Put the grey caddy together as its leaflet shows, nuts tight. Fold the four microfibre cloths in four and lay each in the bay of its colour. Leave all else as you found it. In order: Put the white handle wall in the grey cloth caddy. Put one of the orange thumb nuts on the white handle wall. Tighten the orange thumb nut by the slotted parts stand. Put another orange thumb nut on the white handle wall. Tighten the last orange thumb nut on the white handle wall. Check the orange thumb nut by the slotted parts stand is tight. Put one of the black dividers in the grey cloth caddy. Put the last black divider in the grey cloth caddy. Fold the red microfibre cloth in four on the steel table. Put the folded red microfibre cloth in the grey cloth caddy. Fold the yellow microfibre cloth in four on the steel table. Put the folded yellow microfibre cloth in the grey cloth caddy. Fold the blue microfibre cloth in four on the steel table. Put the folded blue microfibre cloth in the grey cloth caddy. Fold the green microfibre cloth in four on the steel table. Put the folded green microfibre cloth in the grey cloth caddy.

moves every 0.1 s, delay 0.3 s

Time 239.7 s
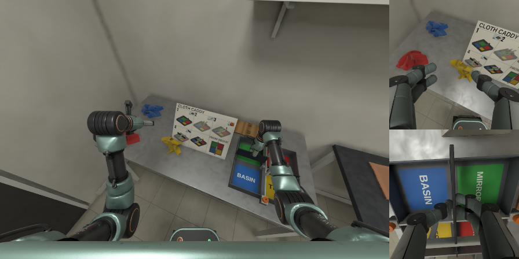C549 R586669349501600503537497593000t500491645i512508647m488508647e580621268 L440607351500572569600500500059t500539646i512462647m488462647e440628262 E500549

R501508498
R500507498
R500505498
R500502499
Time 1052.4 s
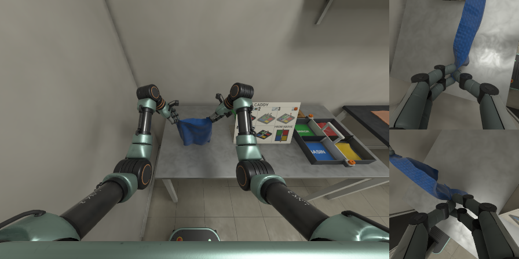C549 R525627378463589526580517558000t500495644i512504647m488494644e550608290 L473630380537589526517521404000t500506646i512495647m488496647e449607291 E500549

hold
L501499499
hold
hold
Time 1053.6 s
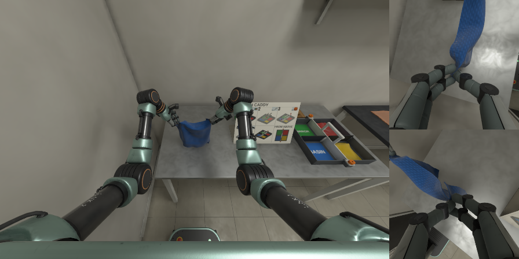C549 R525633375461587529579515560000t500494645i512504647m488496644e550614282 L473636377539587530515526405000t500506646i512495647m488496647e448614283 E500549

R501524482508498503500 L499523482508502497500
R501524481507498503500t500509496i500491496m500496498 L498524481507502497500
R501523481507499503500t500508496i500492496m500497498 L499522482507502497500
R502524481507499504500 L499522482507502496500
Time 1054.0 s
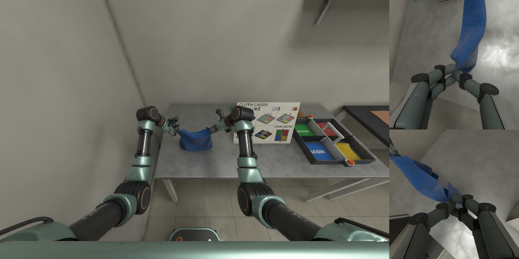C549 R525645369457582538576510564000t500494645i512504647m488496645e552624270 L473647371543582538513537408000t500506646i512495647m488496647e447623271 E500549

R502524481508498504500 L499522482508501496500
R501523481508498503500 L498522482508501497500
R501524479507498503500t500509496i500494497m500495498 L499523480508502497500
R501522479507498503500t500511494i500492496m500493497 L499520480507503497500
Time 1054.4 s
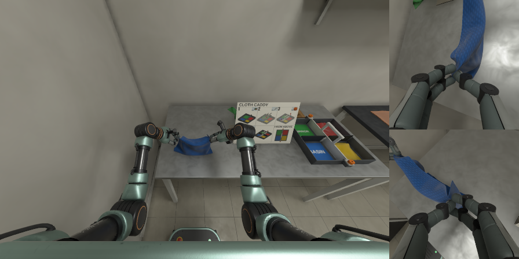C549 R526655362452576545575508566000t500495644i512502646m488496644e554629257 L473656365548576545512545412000t500506646i512495647m488496647e444629259 E500549

R501521479507498503500t500513493i500490495m500492496 L499520479507502497500
R500522478508497503500t500508496i500494497m500500498 L499521478507502497500
R500521479508497503500t500509496i500494497m500499498 L499521478508502497500
R501522478508498503500t500510495 L499521478508503497500
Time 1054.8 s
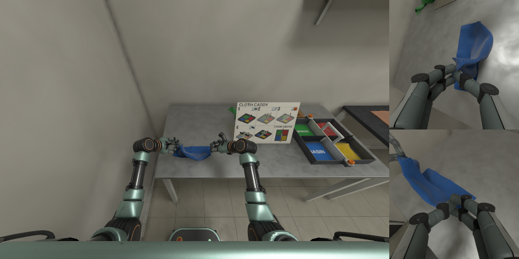C549 R526664354448568551572504569000t500495644i512501645m488496644e557632244 L472665357552568551512554416000t500506646i512495646m488496647e442632246 E500549

R501521478507498503500t500507496i500495497m500499499 L500521478508503497500
R500521479507498503500t500500499i500499499m500503501 L500519479507502497500
R501519480507498502500t500498500i500501500m500505502 L500517479506502498500
R501516480506498502500t500498500m500505502 L500515480506502498500
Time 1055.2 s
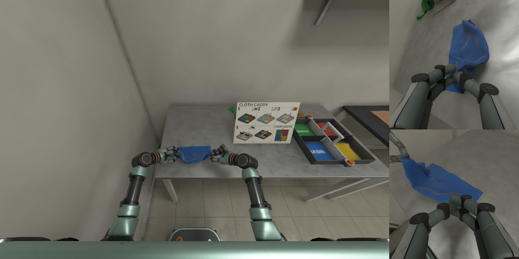C549 R526672347444561555570499572000t500496644i512501645m488498644e559633235 L472673350556561556512561422000t500506646i512495646m488496647e439633238 E500549

R501514480505498502500m500505502 L500514480506502499500
R500514480506498502500t500498500m500505502 L499513480506502499500
R500514480506498501500 L500512480505502498500
R500515480506498501500m500506502 L500513480505502498500
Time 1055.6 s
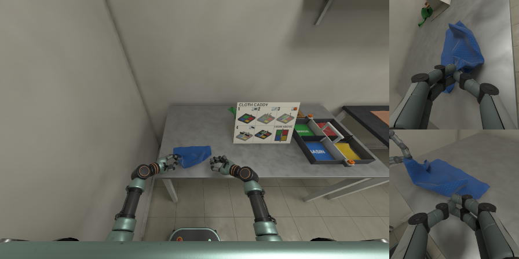C549 R526680339440554559568495573000t500495644i512503646m488499644e561633227 L472680342560554559511568427000t500506646i512495646m488496647e438633229 E500549

R500514480505498501500t500498500 L500514480506502498500
R500513482505498502500 L499512482506502499500
R500508488 L500507488
Rt500498500
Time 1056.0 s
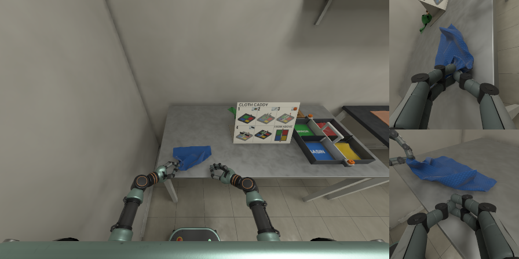C549 R526687331437547562566490575000t500494644i512503646m488499644e563632219 L472686333563547562511573433000t500506646i512495646m488496647e436632221 E500549

hold
Rt500503498i500497499m500498499 L500499500
Rt500511495i500491496m500491496
Rt500517491i500486493m500485493
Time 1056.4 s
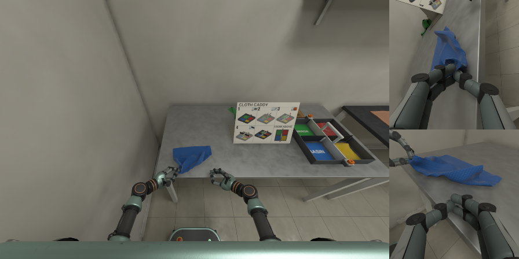C549 R526690327436544563565488575000t500492644i512502645m488504646e564632218 L472689329564544563511576436000t500506646i512495646m488496647e436632220 E500549

Rt500513493i500489495m500489495
Rt500506497i500494497m500495498
Rt500499500i500500501m500501500
Rt500496502i500502501m500503502
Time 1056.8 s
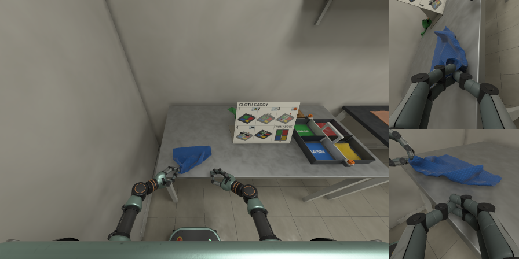C549 R526690327436544562565488575000t500496642i512500645m488501644e564632218 L472689329564544563511576436000t500506646i512495646m488496647e436632220 E500549

Rt500497501
hold
R500497501501499498500t500497500i500503500m500502500
R500493504502496494500t500489502i500511501m500510501
R500488507502492490500t500482502i500518501m500519501
R500486509503490488500t500482502i500521501m500520501
R500484511503489486500t500488500m500514500
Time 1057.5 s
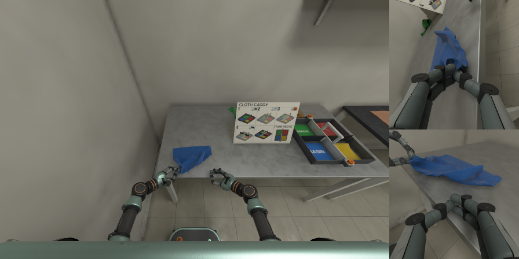C549 R526689327436545562564486576000t500491643i512503646m488505646e564632218 L472689330564544563511576436000t500506646i512495646m488496647e436632220 E500549

R500484511503489485500t500495500
R500483511503489485500t500499500i500503500
R500483511503489485500t500501500
R500485511503488486500
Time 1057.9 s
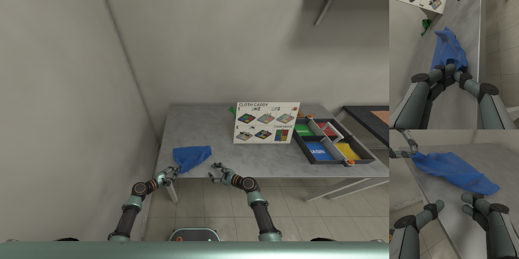C549 R526684331436554555549473583034t500472645i512524647m488524647e563632223 L472689329564544563511576436000t500506646i512495646m488496647e436632220 E500549

R499489512503487487500
R497493513504486489500
R495496513504485490500
R494497514504484490500t500501501m500499500
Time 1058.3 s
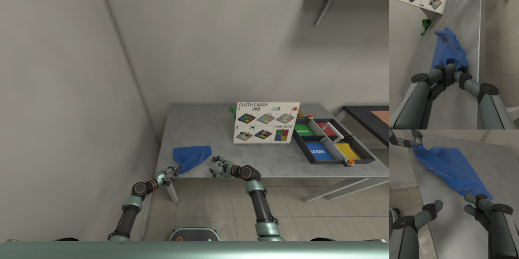C549 R526678336440565547528461588036t500473645i512525647m488526647e562633230 L472689330564544563511576436000t500506646i512495646m488496647e436632220 E500549

R494497514503485491500
R494497515503485491500t500501500
R494497515503484490500
R494498515504484490500
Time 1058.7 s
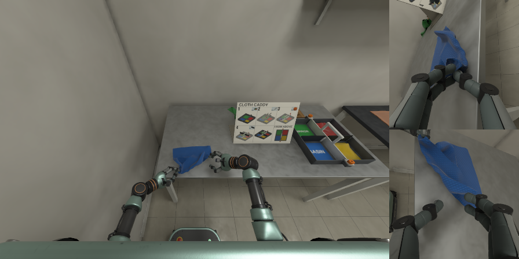C549 R524677341441571538503454589035t500473646i512525647m488525647e559633241 L472689329564544563511576436000t500506646i512495646m488496647e436632219 E500549

R494497515504485491500
R494497514504485491500
R494497515504484490500
R494498514503484490500
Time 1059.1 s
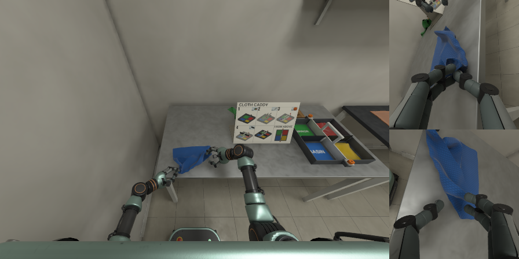C549 R522677348443577529477451584034t500474645i512525647m488525647e555631252 L472689329564544563511576436000t500506646i512495646m488496647e436632219 E500549

R494497514503484490500
R492506515503484491500
R489523515502484491500
R487533512501487493500
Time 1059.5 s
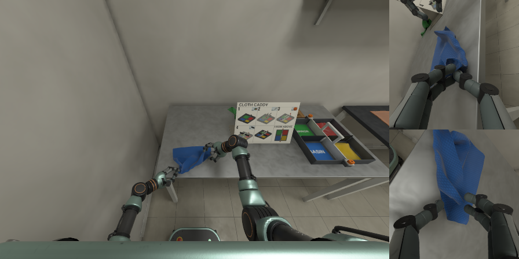C549 R520676353448582522455452575034t500474645i512525647m488525647e552628261 L472689329564544563511576436000t500506646i512495646m488496647e436632219 E500549

R487531508500493496500
R490522503
R495509500 L500498499
hold
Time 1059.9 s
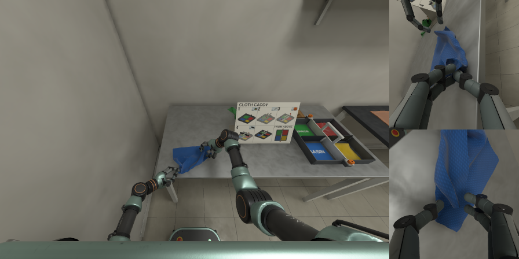C549 R515686359454588512434457561034t500474645i512525647m488525647e548621274 L472689329564544563511576436000t500506646i512495646m488496647e436632219 E500549

hold
hold
Rt500505500i500494500m500494500
hold
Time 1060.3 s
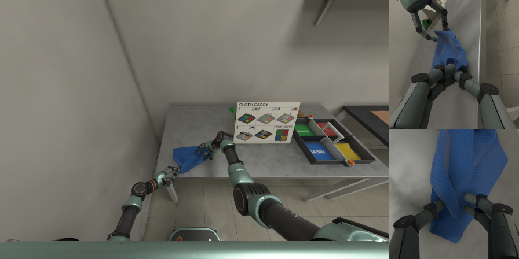C549 R513690360455588512433457561034t500474645i512525647m488525647e547620275 L472689329564544563511576436000t500506646i512495646m488496647e436632219 E500549

Rt500505500i500494500m500494500
Rt500505500i500494500m500494500
Rt500505500i500494500m500494500
Rt500505500i500494500m500494500
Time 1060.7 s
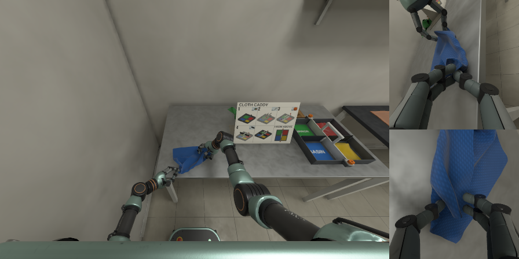C549 R513690360455588512433457561025t500478645i512521647m488520647e547620275 L472689329564544563511576436000t500506646i512495646m488496647e436632219 E500549

Rt500505500i500494499m500494499
Rt500505500i500494499m500494499
Rt500505500i500494500m500494500
Rt500505500
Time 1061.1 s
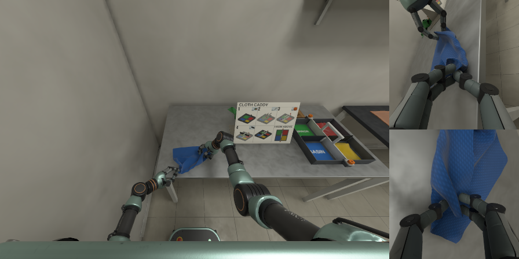C549 R513690360455588512433457561013t500483645i512514647m488514647e547620275 L472689329564544563511576436000t500506646i512495646m488496647e436632219 E500549

Rt500505500i500495500m500495500
Rt500505500i500494500m500494500
Rt500505500i500494500m500494500
Rt500506500i500494500m500494500
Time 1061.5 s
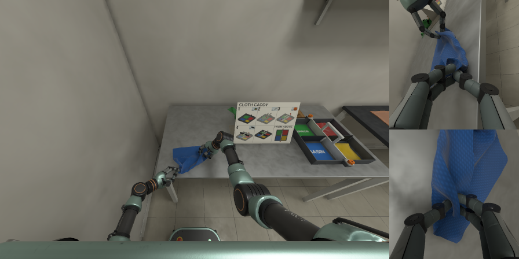C549 R513690360455588512433457561002t500489646i512508647m488508647e547620275 L472689329564544563511576436000t500506646i512495646m488496647e436632219 E500549

Rt500505499i500494499
Rt500511495i500490496m500491496
Rt500520490i500483492m500484492
Rt500526486i500479489m500480489
Rt500525486
hold
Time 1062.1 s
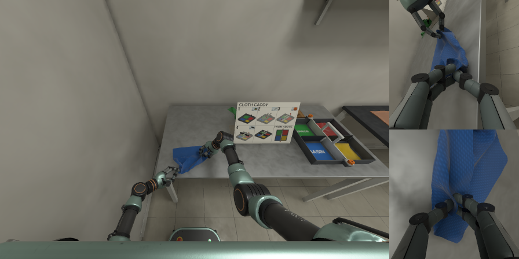C549 R513690360455588512433457561000t500492647i512505648m488503648e547620275 L472689329564544563511576436000t500506646i512495646m488496647e436632219 E500549

hold
R504489494500503501500 L501487500496500500500
R508478489499506503500 L501475502492501500500
R511471486499508504500 L500468503490501500500
R512471486499508504500 L500469502489501500500
R511473486499508504500 L500470502489500501500
R510472486499508504500 L500469503489500501500
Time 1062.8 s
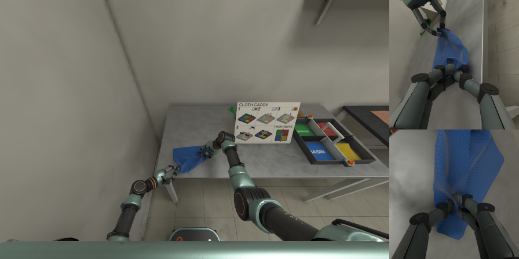C549 R515684357453587514438456565000t500492647i512505648m488503648e548624269 L472683330564549559510571430000t500506646i512495646m488496647e435632219 E500549

R510472487499508504500 L500470503489501500500
R510473487498508503500 L500470502489501500500
R509475484497508504500 L500470500490501501500
R507475480495509505500 L500469497491500501500
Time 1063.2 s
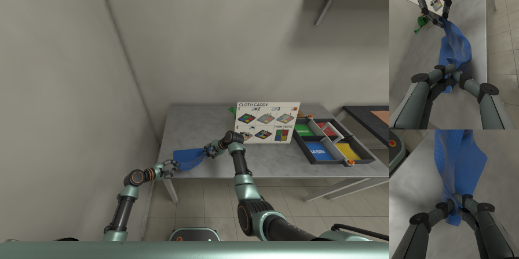C549 R519673352451585519448454572000t500492647i512505648m488503648e551628261 L472671331564558551509559420000t500506646i512495646m488496647e433632223 E500549

R507477478495509506500 L500470495491500501500
R507476477494509506500 L500469495491500501500
R506477477494509506500 L500470496490500501500
R506477478494509506500 L500470496490500501500
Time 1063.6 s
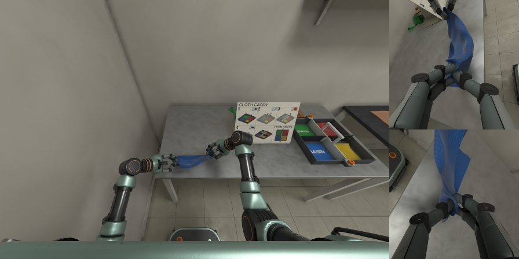C549 R523663345448583521461455580000t500492647i512505648m488503648e554630254 L472659330564565542509548413000t500506645i512495646m488496647e432633228 E500549

R506478478495509506500 L499470495490500501500
R506477477495508506500 L499470494491500502500
R505479474494507505500 L500474488493500501500
R503482472494506504500 L501479481495500501500
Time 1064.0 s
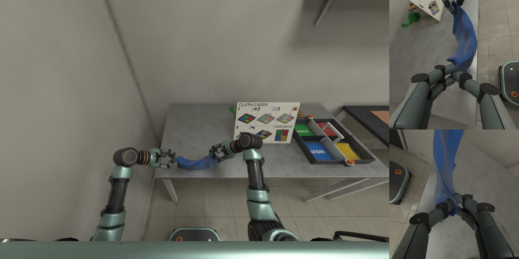C549 R525654337445580522475459588000t500492647i512505648m488503648e558632248 L472647329562571533508535407000t500506645i512495646m488496647e432633236 E500549

R502485471494506504500 L501482477496500501500
R501485471494506504500 L500482477496500501500
R501485471494506503500 L500483477496500500500
R501486473495505503500 L500484479496500500500
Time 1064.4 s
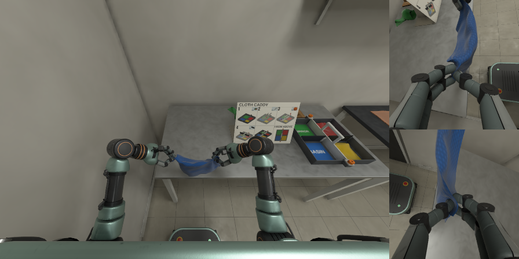C549 R527646326442578522487465593000t500493647i512505648m488503648e563633240 L471638323561575526508527404000t500506645i512495647m488496647e432632238 E500549

R501491483497503502500 L500489486497501500500
hold
hold
R500500500
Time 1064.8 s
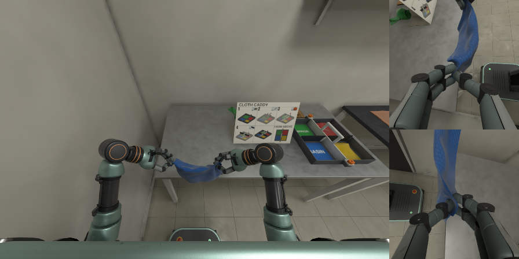C549 R527640316440577521495471596000t500493646i512505648m488503648e567633234 L471632316560577523508522403000t500506645i512495647m488496647e430632237 E500549

hold
hold
L501499497
R500499498
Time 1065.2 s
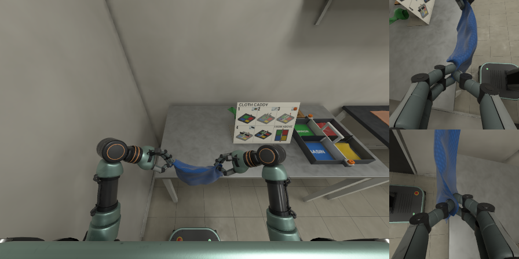C549 R528640315440577520496472596000t500493646i512505648m488503648e568633233 L472631314560577521507521402000t500506645i512495647m488496647e430632238 E500549

hold
hold
hold
R501510497499501500500 L499510497
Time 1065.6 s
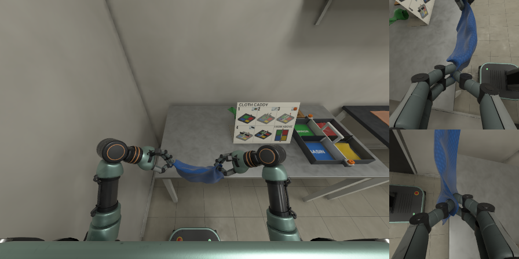C549 R528640315440577520496472596000t500493646i512505648m488503648e568633233 L472631314560577521507521402000t500506645i512495647m488496647e430632238 E500549

R501521496 L499521496
R501527494499501501500 L498527495501501501500
R501526494499501501500 L498526495
R501527495499502501500 L499526495501501501500
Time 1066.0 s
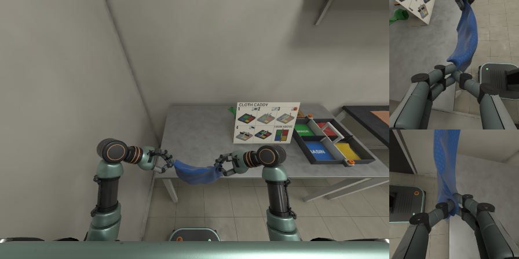C549 R528643314440577520497473596000t500493646i512505648m488503648e568633230 L472634313560577521507521402000t500506645i512495647m488496647e430632234 E500549

R501527498 L499527498501501501500
R501525509501501499500 L499525510503500501500
R500523521502501499500 L499524521503500501500
R499521529504501499500 L499523529504500501500
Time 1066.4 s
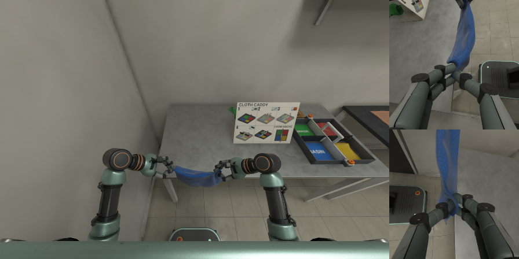C549 R528654313439577520499474597000t500493646i512505648m488503648e568632225 L471645312560577521506522403000t500506645i512495647m488496647e431632228 E500549

R499522530504501499500 L500523530504500501500
R500519526505500499500 L500521528506499501500
R501516521507500499500 L500519525507499501500
R501514518508500500500 L500519523508499500500
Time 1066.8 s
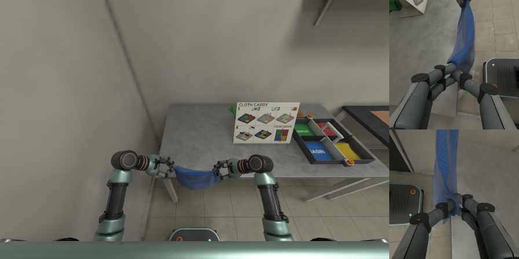C549 R528663320440577523500472596000t500493646i512505648m488503648e565633229 L471654320559577523505526403000t500506645i512495647m488496647e433633231 E500549

R500514518508501500500 L500519523508500500500
R500514520508501500500 L499519524508500500500
R500514521508500500500 L499518525507500500500
R500515520508500500500 L499519525507499500500
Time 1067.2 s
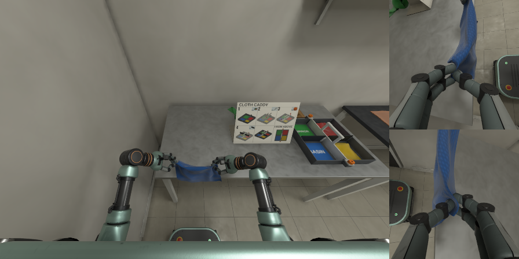C549 R528671331440575530499462593000t500493646i512505648m488503648e564633235 L471664332559575531505535407000t500506645i512495647m488496647e435633236 E500549

R500515520508500500500 L500519524508499500500
R500513520508500500500 L500518525509500500500
R500512520509500500500 L500518526510501500500
R500512520510500501500 L499518528510500500500
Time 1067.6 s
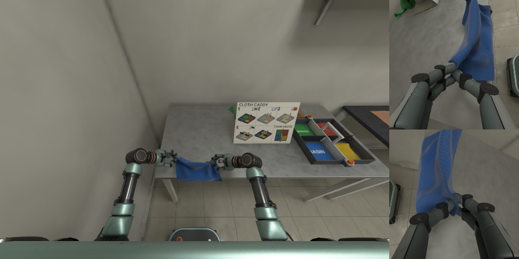C549 R528677340440571538499453588000t500493646i512505648m488503648e563633239 L471672343559571539505544410000t500506645i512495646m488496647e436633241 E500549

R500513520510500501500 L499518528510500499500
R501512521510500501500 L499518528510500499500
R501512521510500501500 L499518527510501499500
R500512521510499501500 L499518527510501500500
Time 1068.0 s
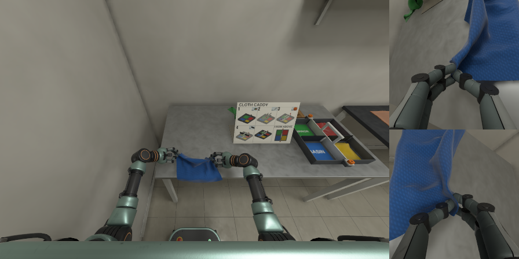C549 R528683349439565546500442581000t500493646i512505648m488503648e563632244 L470680355559565547505556417000t500506645i512495646m488496647e437631249 E500549

R500511520510499501500 L499517526510500500500
R500507512 L500510516
L500503505
L500498499501500500500
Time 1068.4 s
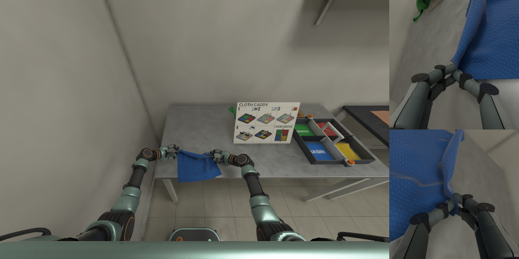C549 R528688358438557554500431572000t500493646i512505648m488503648e563631251 L470687367561557555504567426000t500506645i512495646m488496647e437628260 E500549

R500498498
hold
hold
hold
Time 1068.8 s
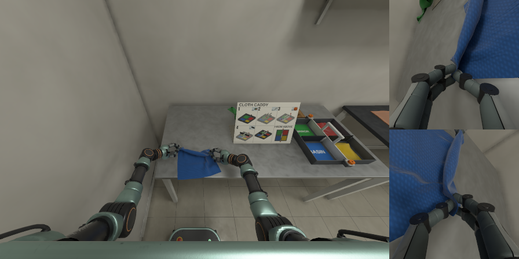C549 R528689360438555556500429570000t500493646i512505648m488503648e563631252 L470689369561555557505570428000t500506645i512495646m488496647e437627262 E500549

R500499500 L500499501
L501499501
hold
hold
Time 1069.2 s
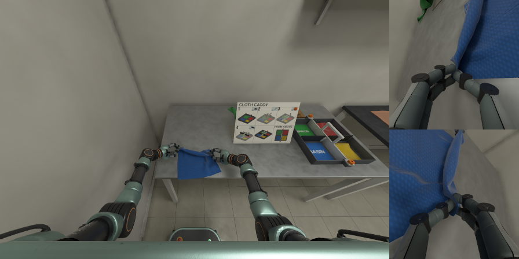C549 R528689360438555556500429570000t500493646i512505648m488503648e563630252 L470689369561555557505570428000t500506645i512495646m488496647e437627262 E500549

hold
R499499496500501500500 L500500498500501501500
R498500491499501501500 L499500497
R497500487498502501500 L499499496501502501500
R497499485497502502500 L499499495501502502500
